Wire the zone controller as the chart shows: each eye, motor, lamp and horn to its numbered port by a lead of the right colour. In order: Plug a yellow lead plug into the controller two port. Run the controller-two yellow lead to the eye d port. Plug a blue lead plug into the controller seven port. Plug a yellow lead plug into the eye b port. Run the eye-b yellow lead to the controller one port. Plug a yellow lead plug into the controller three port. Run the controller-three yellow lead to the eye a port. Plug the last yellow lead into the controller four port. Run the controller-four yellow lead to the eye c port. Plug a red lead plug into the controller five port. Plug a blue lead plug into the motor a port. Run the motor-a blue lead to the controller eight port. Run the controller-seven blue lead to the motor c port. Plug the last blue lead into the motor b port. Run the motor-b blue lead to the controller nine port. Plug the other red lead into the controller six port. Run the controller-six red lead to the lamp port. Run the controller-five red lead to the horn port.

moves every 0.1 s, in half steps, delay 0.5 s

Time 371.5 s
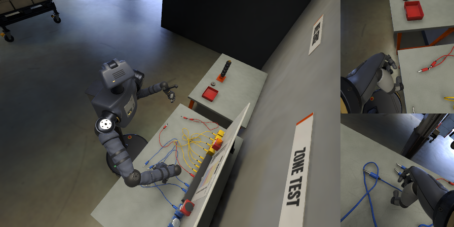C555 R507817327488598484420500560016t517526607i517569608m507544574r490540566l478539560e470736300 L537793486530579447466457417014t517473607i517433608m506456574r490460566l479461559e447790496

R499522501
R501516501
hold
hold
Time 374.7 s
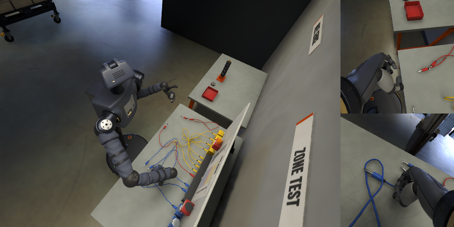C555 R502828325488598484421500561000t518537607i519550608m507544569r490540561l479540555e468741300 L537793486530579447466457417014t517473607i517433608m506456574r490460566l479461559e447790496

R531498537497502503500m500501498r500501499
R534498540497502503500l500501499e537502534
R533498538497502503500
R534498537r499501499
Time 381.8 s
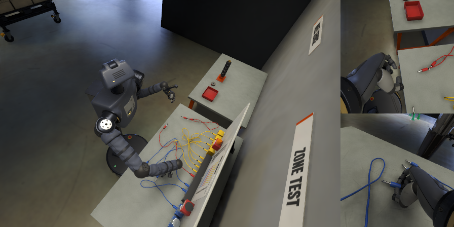C555 R508828326483591463409500541002t518534606i518558608m506543566r490541558l479539553e481743313 L537793486530579447466457417014t517473607i517433608m506456574r490460566l479461559e447790496

R467460470493554493500
R463462466493560493500
R460464463492562494500
R462466465492562494500e424468449
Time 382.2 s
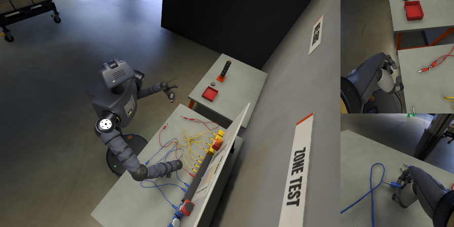C555 R506821324481591464413502550002t518534606i518558608m506544563r490542557l479541552e478739308 L537793486530579447466457417014t517473607i517433608m506456574r490460566l479461559e447790496

R462466465490564496500e424466455
R462464465489564497500
R460464463490562499500
R460466463489562500500
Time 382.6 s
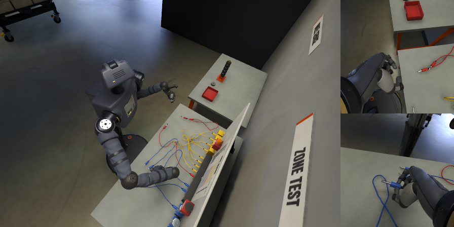C555 R499813318472591468439509579002t518534606i518559608m506544563r490542556l478541551e467733297 L537793486530579447466457417014t517473607i517433608m506456574r490460566l479461559e447790496

R463472463490562501500
R466478460489562503500
R469484458490562504500
R472490458490562504500
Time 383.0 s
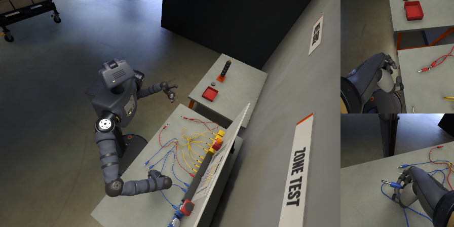C555 R490805311462589477482518597002t518534606i518559608m506544563r490542556l478541551e450727287 L537793486530579447466457417014t517473607i517433608m506456574r490460566l479461559e447790496

R475498455490562507500
R476502453490562507500
R476504453492562508500
R476502453493562510500
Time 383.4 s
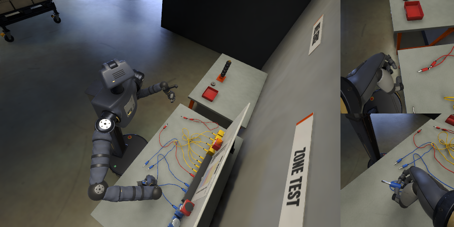C555 R482799303453587489526526593002t518534606i518559608m506544563r490542556l478541551e432722282 L537793486530579447466457417014t517473607i517433608m506456574r490460566l479461559e447790496

R476502453494562508500
R475502452494562508500
R473502453496562510500
R476502453497562511500
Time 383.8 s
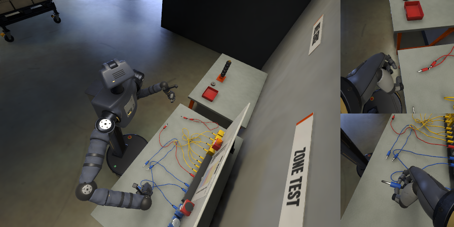C555 R477799294447585507563534570002t518534606i518559608m506544563r490542556l478541551e419719281 L537793486530579447466457417014t517473607i517433608m506456574r490460566l479461559e447790496

R476504453499562513500
R476504456500562511500
R475502455500562511500
R475502455503562511500
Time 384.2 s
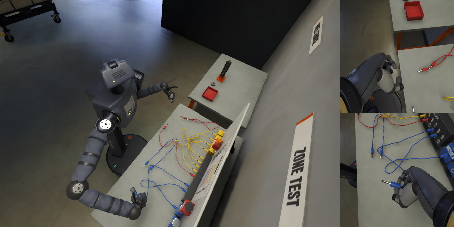C555 R472799285449582528585541533002t518534606i518559608m506544563r490542556l478541551e410716282 L537793486530579447466457417014t517473607i517433608m506456574r490460566l479461559e447790496

R475502455504562510500
R476504456506560511500
R480504458506560511500
R493506462507562510500e487502504 Le501500499
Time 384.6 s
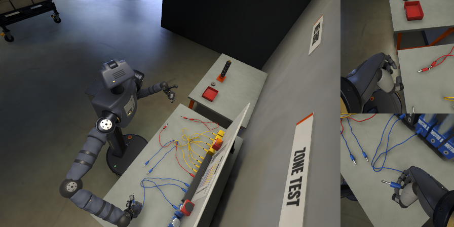C555 R467800276460578549587549492002t518534606i518559608m506544563r490542556l478541551e403714283 L537793486530579447466457417014t517473607i517433608m506456574r490460566l479461559e447790496

R507510467506562508500
R527512473507562507500
R542516477510562507500
R557518480510562507500
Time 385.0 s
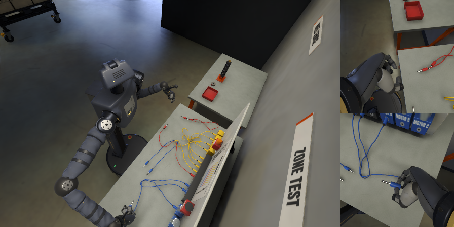C555 R462800267481573565571557458002t518534606i518559608m506544563r490542556l478541551e398712285 L537793486530579447466457417014t517473607i517433608m506456574r490460566l479461559e447790496

R559520483510562507500
R561518484510564504500
R561518484510564501500
R561518484511562500500
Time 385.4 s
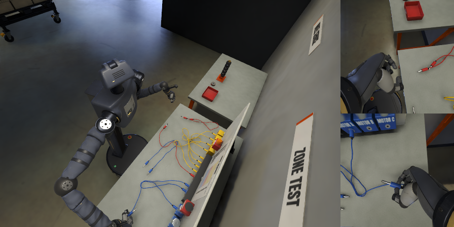C555 R466802260509569572542563435002t518534606i518559608m506544563r490542556l478541551e398712285 L537793486530579447466457417014t517473607i517433608m506456574r490460566l479461559e447790496

R561520484511562500500
R562520483511562500500
R562520483510560499500
R561520482508552497500
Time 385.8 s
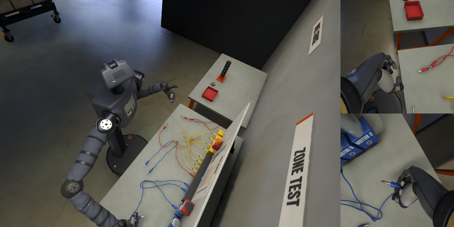C555 R480806256539564566507570429002t518534606i518559608m506544563r490542556l478541551e404715283 L537793486530579447466457417014t517473607i517433608m506456574r490460566l479461559e447790496

R557520480506542497500
R548520480504528499500e551514500
R537516480501514499500
R525508483501506499500
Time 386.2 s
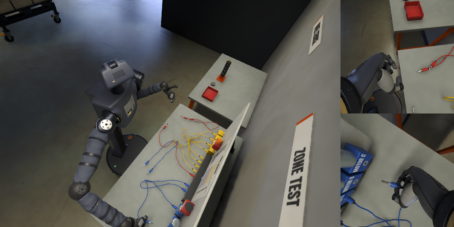C555 R494810252565559548477576439002t518534606i518559608m506544563r490542556l478541551e411718282 L537793486530579447466457417014t517473607i517433608m506456574r490460566l479461559e447790496

R511506492
R506500497
hold
hold
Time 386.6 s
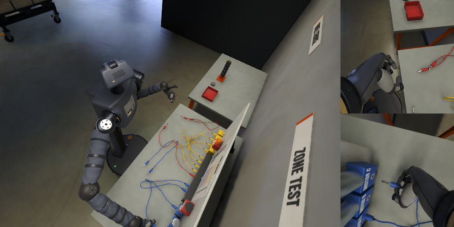C555 R506814247577556532463579450002t518534606i518559608m506544563r490542556l478541551e421722282 L537793486530579447466457417014t517473607i517433608m506456574r490460566l479461559e447790496

R500500500
hold
hold
hold
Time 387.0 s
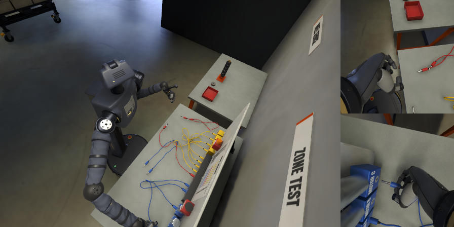C555 R509815245577555531463579451002t518534606i518559608m506544563r490542556l478541551e426724282 L537793486530579447466457417014t517473607i517433608m506456574r490460566l479461559e447790496

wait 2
R503498494501496504500
R507496487503492508500
R513494484506490508500
R514496486504490507500
R513498490
R508498494501498501500
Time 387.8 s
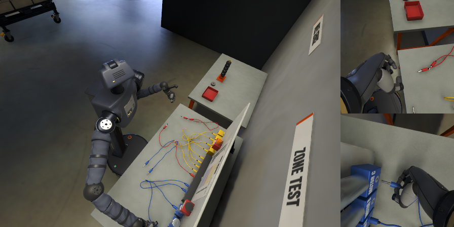C555 R509815245577556531463579451002t518534606i518559608m506544563r490542556l478541551e426724282 L537793486530579447466457417014t517473607i517433608m506456574r490460566l479461559e447790496

hold
hold
hold
R500500500
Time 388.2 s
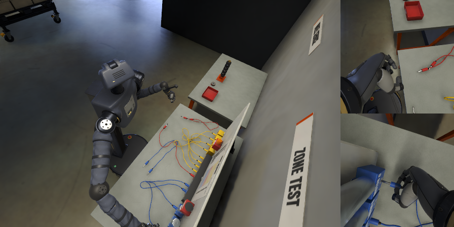C555 R511815242572559538462578451002t518534606i518559608m506544563r490542556l478541551e432726283 L537793486530579447466457417014t517473607i517433608m506456574r490460566l479461559e447790496

Rt501509496i502488493m500501500r500501499l500501500
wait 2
R504500499499502499500t502514493i504484490
R507500496499504499500t502516492i504483489
R513500493t502517491i504482489
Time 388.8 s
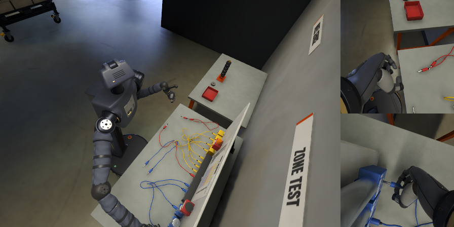C555 R512814242571559538462579452002t518534606i518559608m506544563r490542556l478541551e434727283 L537793486530579447466457417014t517473607i517433608m506456574r490460566l479461559e447790496

R516498490
R518496490
R524496487
R528496489
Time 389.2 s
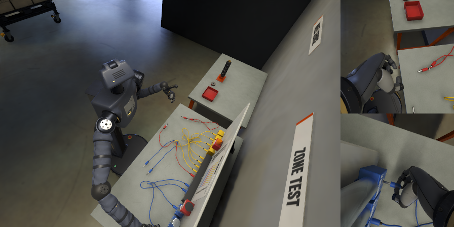C555 R512814242572558538462579451003t518534606i518558608m506545563r490543556l478542551e434727283 L537793486530579447466457417014t517473607i517433608m506456574r490460566l479461559e447790496

R530494487
R530494487
R527494487
hold
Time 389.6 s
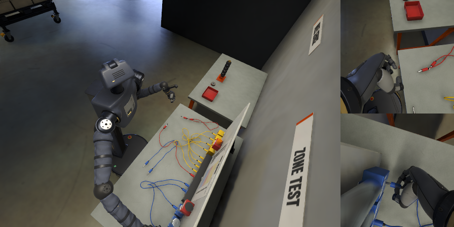C555 R514814240572559537461578452002t517534606i518558608m506545563r490543556l478542551e437729284 L537793486530579447466457417014t517473607i517433608m506456574r490460566l479461559e447790496

R516494496
hold
hold
R506496500 L503502500
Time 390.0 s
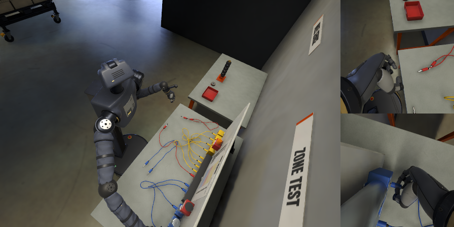C555 R517814239572559537461578452002t516534606i518558608m506545563r490543556l478542551e442731285 L536793486531579447466457417014t517473607i517433608m506456574r490460566l479461559e447790496

R496498504
R496500504
hold
R496498501 L500500500
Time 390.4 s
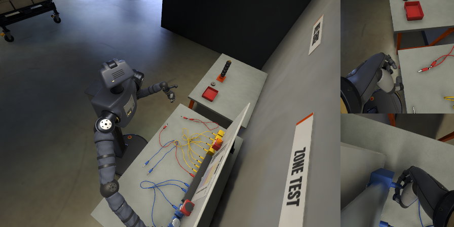C555 R518814238572559537460578452002t516534606i518558608m506545563r490543556l478542551e443731286 L536793486531579447466457417014t517473607i517433608m506456574r490460566l479461559e447790496

hold
Rt502518490
Rt501514493i503486492 L500500500
Rt500505498i501495498
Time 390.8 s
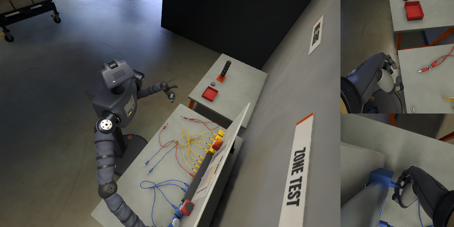C555 R517815239573558537461579452002t517534606i518558608m506545563r490543556l478542551e441730285 L537793486530579447466457416014t517473607i517433608m506456574r490460566l479461559e446790496

Rt500499500i500501500
Rt500498500i500502500
R497500500t500496501i500502499
Rt500496500i500503499
R500500500t499492500i499508499m500499505r500498504l501498502 L499500501
